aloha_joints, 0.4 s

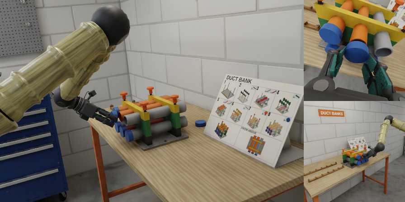R joints 124 29 47 121 59 84 130, 748 -174 127, 63 -46 -62, -59 -80 0, 53. Torso joints 566. Base. Camera -253 -975 526, 84 48 -25, 47 -88 -10
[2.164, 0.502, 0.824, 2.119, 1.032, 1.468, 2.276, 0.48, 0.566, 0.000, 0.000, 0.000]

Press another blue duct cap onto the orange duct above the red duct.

[2.164, 0.515, 0.815, 2.105, 1.018, 1.447, 2.252, 0.39, 0.566, 0.000, 0.000, 0.000]
